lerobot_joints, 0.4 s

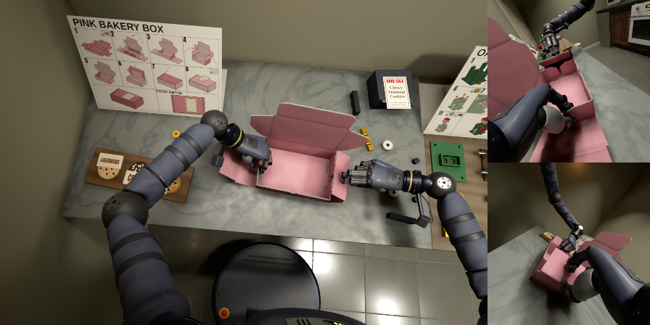R joints 15 43 -30 89 120 -62 -89, 451 -151 87, 7 59 -80, 10 80 60, 24, tips 16 32 122, 23 72 125, 6 72 123, -10 40 63, -21 39 57. L joints 49 36 -68 73 111 -69 -65, 472 119 48, -30 -15 -94, -4 99 -15, 0, tips 15 -39 124, 23 -52 125, 6 -52 125, -10 -43 56, -21 -42 51. Torso joints 844. Base. Camera 245 155 947, 26 1 -97, 10 -100 1
{"right_j1.pos": 15.1, "right_j2.pos": 43.3, "right_j3.pos": -29.7, "right_j4.pos": 88.6, "right_j5.pos": 120.3, "right_j6.pos": -62.0, "right_j7.pos": -89.1, "right_grip.pos": 25, "right_thumb_x.pos": 16.4, "right_thumb_y.pos": 32.5, "right_thumb_z.pos": 121.6, "right_index_x.pos": 23.0, "right_index_y.pos": 71.7, "right_index_z.pos": 124.7, "right_middle_x.pos": 6.2, "right_middle_y.pos": 72.1, "right_middle_z.pos": 123.3, "right_ring_x.pos": -9.6, "right_ring_y.pos": 39.8, "right_ring_z.pos": 63.5, "right_little_x.pos": -21.1, "right_little_y.pos": 39.4, "right_little_z.pos": 57.5, "left_j1.pos": 49.3, "left_j2.pos": 36.4, "left_j3.pos": -68.2, "left_j4.pos": 73.4, "left_j5.pos": 110.8, "left_j6.pos": -68.6, "left_j7.pos": -64.7, "left_grip.pos": 0, "left_thumb_x.pos": 15.3, "left_thumb_y.pos": -38.9, "left_thumb_z.pos": 123.9, "left_index_x.pos": 23.1, "left_index_y.pos": -51.5, "left_index_z.pos": 125.0, "left_middle_x.pos": 5.7, "left_middle_y.pos": -51.8, "left_middle_z.pos": 124.8, "left_ring_x.pos": -9.9, "left_ring_y.pos": -43.1, "left_ring_z.pos": 55.8, "left_little_x.pos": -21.5, "left_little_y.pos": -41.7, "left_little_z.pos": 50.6, "t1.pos": 844.0, "forward.pos": 0.0, "left.pos": 0.0, "turn_left.pos": 0.0}

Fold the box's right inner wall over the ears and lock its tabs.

{"right_j1.pos": 14.7, "right_j2.pos": 34.6, "right_j3.pos": -27.1, "right_j4.pos": 80.3, "right_j5.pos": 126.8, "right_j6.pos": -67.5, "right_j7.pos": -98.0, "right_grip.pos": 51, "right_thumb_x.pos": 15.0, "right_thumb_y.pos": 14.8, "right_thumb_z.pos": 124.4, "right_index_x.pos": 24.2, "right_index_y.pos": 79.0, "right_index_z.pos": 125.7, "right_middle_x.pos": 6.2, "right_middle_y.pos": 79.1, "right_middle_z.pos": 125.6, "right_ring_x.pos": -9.6, "right_ring_y.pos": 39.9, "right_ring_z.pos": 65.9, "right_little_x.pos": -21.4, "right_little_y.pos": 39.4, "right_little_z.pos": 59.9, "left_j1.pos": 49.1, "left_j2.pos": 35.5, "left_j3.pos": -68.6, "left_j4.pos": 71.4, "left_j5.pos": 110.8, "left_j6.pos": -69.1, "left_j7.pos": -65.0, "left_grip.pos": 0, "left_thumb_x.pos": 14.0, "left_thumb_y.pos": -55.6, "left_thumb_z.pos": 117.9, "left_index_x.pos": 21.1, "left_index_y.pos": -43.5, "left_index_z.pos": 122.0, "left_middle_x.pos": 5.3, "left_middle_y.pos": -41.6, "left_middle_z.pos": 118.7, "left_ring_x.pos": -10.1, "left_ring_y.pos": -43.3, "left_ring_z.pos": 55.6, "left_little_x.pos": -21.6, "left_little_y.pos": -41.8, "left_little_z.pos": 51.2, "t1.pos": 843.6, "forward.pos": 0.0, "left.pos": 0.0, "turn_left.pos": 0.0}
